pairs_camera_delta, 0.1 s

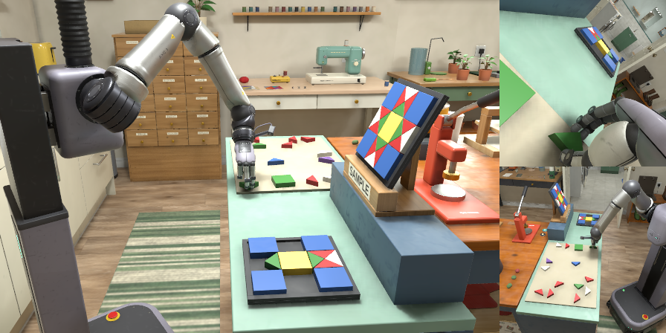R -2 45 1120, 1 93 36, 4 36 -93, 21, tips 13 20 105, 20 53 106, 5 55 105, -8 34 55. Base. Camera 1269, 0 -93 -36

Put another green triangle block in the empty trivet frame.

position x=+0 y=+0 z=+0 grip=-17 thumb thumb_x=+1 thumb_y=+13 thumb_z=-3 index index_x=-1 index_y=-4 index_z=-1 middle middle_x=+0 middle_y=-3 middle_z=-1 ring ring_x=+0 ring_y=+0 ring_z=-3 | base forward=+0 left=+0 turn_left=+0.0
